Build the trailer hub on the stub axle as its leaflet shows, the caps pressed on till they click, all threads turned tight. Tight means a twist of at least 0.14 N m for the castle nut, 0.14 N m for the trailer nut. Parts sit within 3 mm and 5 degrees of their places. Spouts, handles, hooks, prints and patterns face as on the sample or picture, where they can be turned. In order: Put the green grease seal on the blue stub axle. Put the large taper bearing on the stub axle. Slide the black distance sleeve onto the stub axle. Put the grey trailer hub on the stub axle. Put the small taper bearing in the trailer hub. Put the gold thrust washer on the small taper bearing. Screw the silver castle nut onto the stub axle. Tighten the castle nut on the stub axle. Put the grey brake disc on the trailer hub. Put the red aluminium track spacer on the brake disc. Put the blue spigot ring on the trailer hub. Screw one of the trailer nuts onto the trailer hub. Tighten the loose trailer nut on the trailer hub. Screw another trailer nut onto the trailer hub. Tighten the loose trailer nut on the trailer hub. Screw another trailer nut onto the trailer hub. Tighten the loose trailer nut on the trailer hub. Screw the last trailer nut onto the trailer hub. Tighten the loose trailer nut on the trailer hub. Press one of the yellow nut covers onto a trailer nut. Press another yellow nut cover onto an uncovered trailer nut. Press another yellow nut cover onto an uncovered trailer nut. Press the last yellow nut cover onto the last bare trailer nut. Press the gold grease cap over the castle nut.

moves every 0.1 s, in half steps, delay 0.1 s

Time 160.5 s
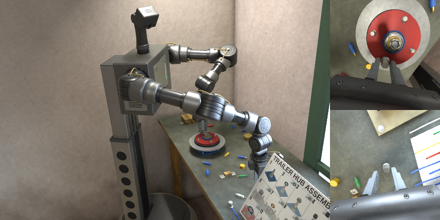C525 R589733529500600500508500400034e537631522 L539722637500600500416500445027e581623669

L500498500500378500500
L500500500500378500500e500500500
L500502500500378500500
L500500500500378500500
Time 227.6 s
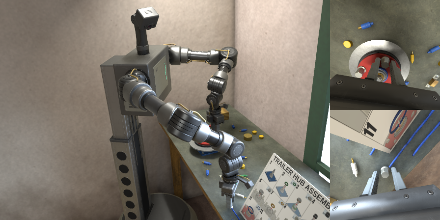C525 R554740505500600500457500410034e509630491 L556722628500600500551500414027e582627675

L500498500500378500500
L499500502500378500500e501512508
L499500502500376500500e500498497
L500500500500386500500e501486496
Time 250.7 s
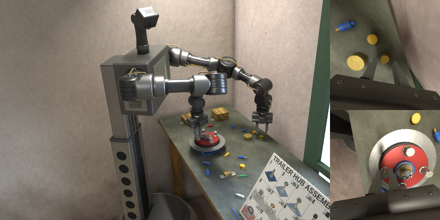C525 R531722620500600500592500540017e549625570 L625736641500600500594500467039e580641674

R500500500500624500500
R500500500498624499500e500498503
R500500500498624499500e501486508
R500500500500624500500
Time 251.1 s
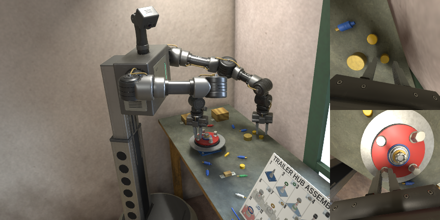C525 R531722620500600500589500454017e549628568 L625736640500600500594500467039e580641674

R500500500500624500500
R500500500500624500500e500494507
R500500500500626500500e500488510
R500500500500624500500
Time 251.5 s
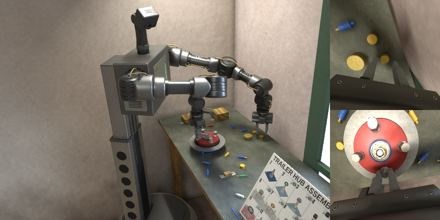C525 R531722620500600500521500402017e549628568 L625736640500600500594500467039e580641674

R500500500499624502500
R500500500499622502500e501490506
R500500500500624500500
R500500500500626500500e499498504
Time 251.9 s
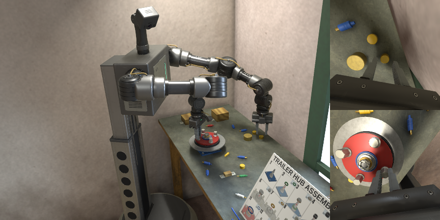C525 R531722620500600500438500422017e549628568 L625736640500600500594500467039e580641674

R500500500499624502500
R500500500500622500500e500494507
R500500500500624500500e500492507
R500500500500624500500
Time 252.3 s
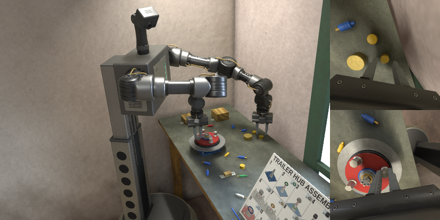C525 R531722620500600500400500499017e549628569 L625736640500600500594500467039e580641674

R500500500500624500500
R500500500500616500500
R500500500500574500500
R500500500500532500500
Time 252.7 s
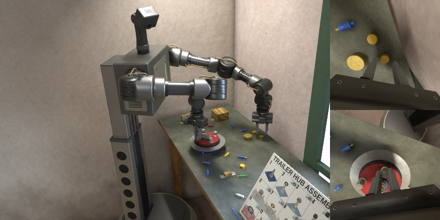C525 R531722620500600500432500573017e549630568 L625736640500600500594500467039e580641674

hold
hold
R500500500500498500510 L500516500
R500500500500490500500e502490501 L499532502
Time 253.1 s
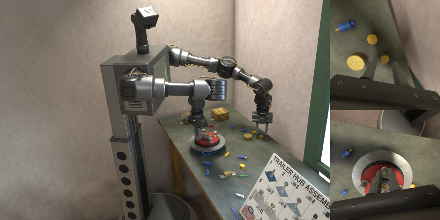C525 R531722620500600500437500577017e549631568 L625736641500600500594500467039e580641674

R500500500500450500500 L499536502502498501500
R500500500500406500500 L500528500
R500500500500384500500 L501514498501500498500
R498500499500380500500e501480508 L498506499
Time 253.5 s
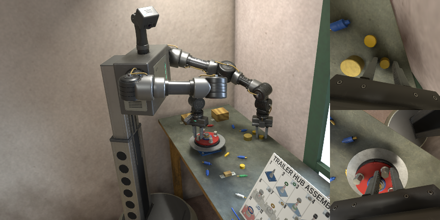C525 R531722620500600500409500542027e549629568 L625742641500600500595500468039e578646669

R500498500500378500500
R500498500500376500500
R499500502499376502500
R498500499500378500500e499476514
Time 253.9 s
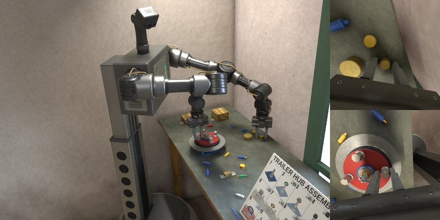C525 R531722620500600500409500458027e549625570 L625743641500600500595500467039e578646669

R500500500500380500500
R500500500500378500500
R500500500500378500500e499508494
R500500500502378501500
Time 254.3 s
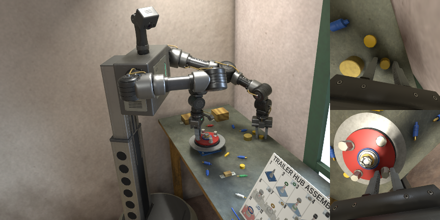C525 R531722620500600499473499404027e549621572 L625743641500600500595500467039e578646670

R500500500502378501500
R501498498500378500500e499498502 Le498500499
R498498499500376500500e498506499
R499500502500378500500
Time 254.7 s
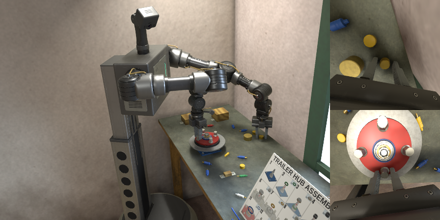C525 R531722620500600500556500417027e549621572 L625743641500600500595500467039e578646670

R500500500500378500500
R500500500500378500500e500506497
R500500500500378500500
R498500499502378501500
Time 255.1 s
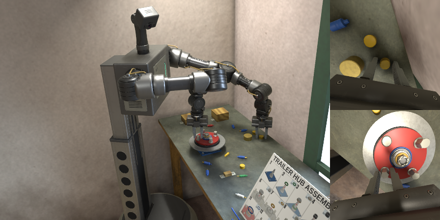C525 R530722620500600500599500489027e549621572 L624743641500600500595500467039e578646670

R500500500500376500500e500496500 Le498500499
R500500500500378500500e499510494
R499500502500378500500
R500500500500386500500
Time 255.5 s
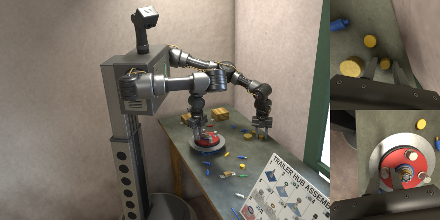C525 R531722620500600500572500570027e549622572 L624743641500600500595500467039e577646669

R500500500500426500500
R500498500500468500483
hold
R498500499500510500500
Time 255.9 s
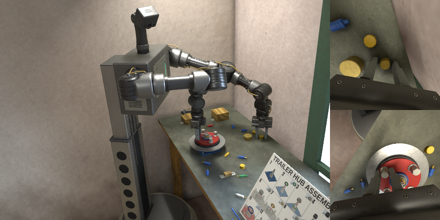C525 R531722620500600500535500594018e549620572 L624743641500600500595500467039e577646669

R500500500500552500500
R500500500500594500500
R500500500500618500500
R500500500500624500500
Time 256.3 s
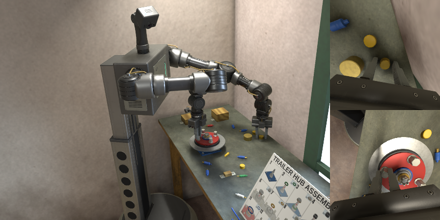C525 R531722620500600500572500570017e549622571 L625743641500600500595500467039e577646669

R500500500500626500500
R500500500500624500500
R500500500500624500500e499514494
R500500500500626500500
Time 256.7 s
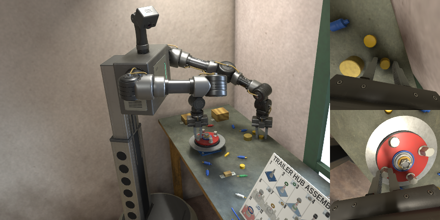C525 R531722620500600500599500489017e549627569 L625743641500600500595500467039e577646669

R500500500500626500500e499498504
R500500500500626500500e500490507
R500500500498624499500
R500500500498624499500
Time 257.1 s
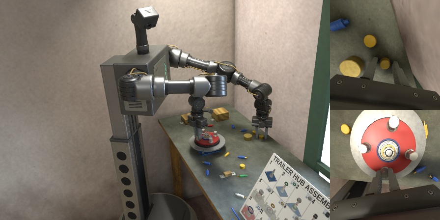C525 R530722620500600500553500415017e549627569 L624742641500600500595500467039e578646670

R500500500500624500500e499498504
R500500500498624499500e502488504
R500500500498624499500
R500500500498626499500e500506500
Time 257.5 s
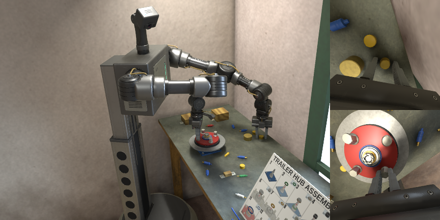C525 R530722620500600500468500405017e549627569 L624743641500600500595500467039e578646670

R500500500500624500500e501488506
R500500500500624500500
R500500500497626500500
R500500500499626502500e500508497
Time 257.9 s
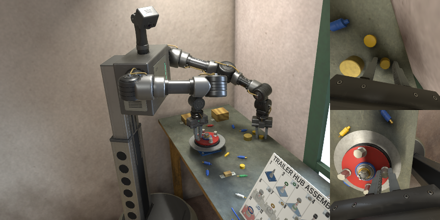C525 R531722620500600500406500465017e549627569 L624743641500600500595500467039e577646669

R500500500500626500500e501490506
R500500500500616500500
R500500500499576502500
hold
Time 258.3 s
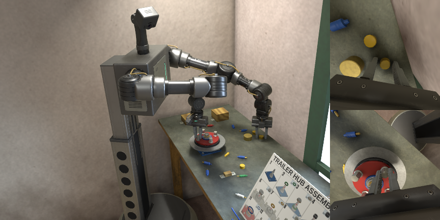C525 R531722620500600500411500546017e549628569 L624743641500600500595500467039e578647670

hold
hold
R500500500500500500510
R500500500500492500500
R500500500499460502500e501488506
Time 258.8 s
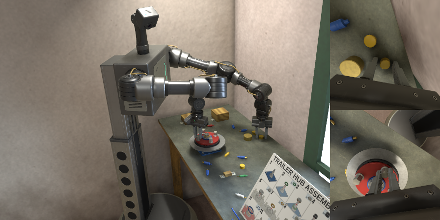C525 R531722620500600500414500551021e549628568 L624743641500600500595500467039e578647670

R498500499499426502500
R500500500500408500500
R498500499500404500500
R500500500500402500500e501480508
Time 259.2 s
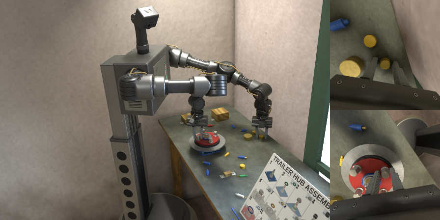C525 R531722620500600500401500511027e549626569 L624743641500600500595500467039e577646669

R499500502500410500500
R500500500500442500500
R500498500500476500483
hold
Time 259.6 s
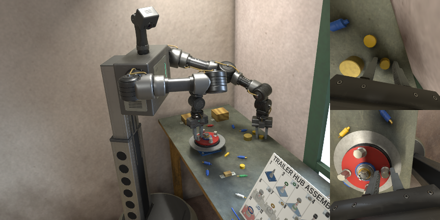C525 R531722620500600500412500453027e549623571 L625743641500600500595500467039e578647670

R498500499500502500500
R500500500500512500500
R501500498500522500500
R501500498500526500500
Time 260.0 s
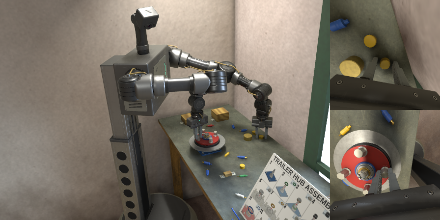C525 R531722620500600500411500454017e549623571 L625743641500600500595500467039e578647670

R501500498500528500500
R501500498500528500500
R501500498500528500500
R501500498500528500500
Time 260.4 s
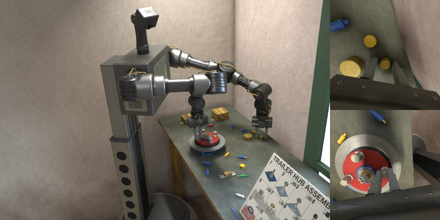C525 R531722620500600500404500472017e549624570 L624743641500600500595500467039e578647670

R501500498500528500500
R501500498500522500500
R500500500500496500500
R501500498500490500500
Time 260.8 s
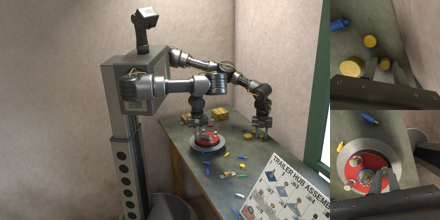C525 R531722620500600500401500489017e549625570 L624743641500600500595500467039e578647670

R500500500
hold
hold
L500500500500500500479
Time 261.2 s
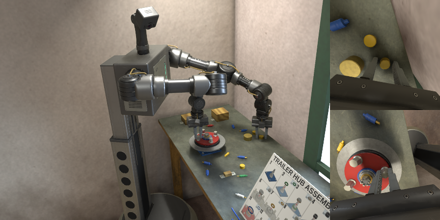C525 R531722620500600500401500485017e549625570 L624743641500600500595500467039e578647670

hold
hold
hold
R499500502500498500510
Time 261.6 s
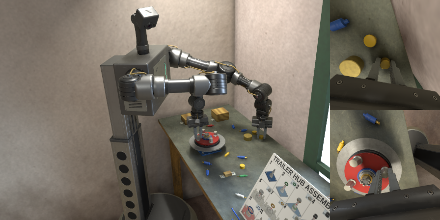C525 R531722620500600500401500485017e549625570 L625743641500600500595500467024e578647669

R499500502500500500508
L500500500500500500493
R500500500
L500498500500500500504
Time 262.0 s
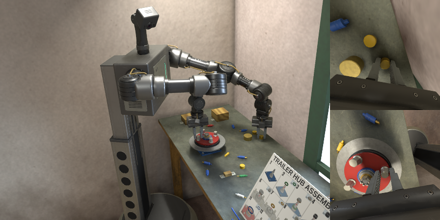C525 R531722620500600500401500485025e549625570 L625743641500600500595500467024e578647669

L497480500
R500498500 L491458498
R500480500 L472442494
R501458498 L447438491
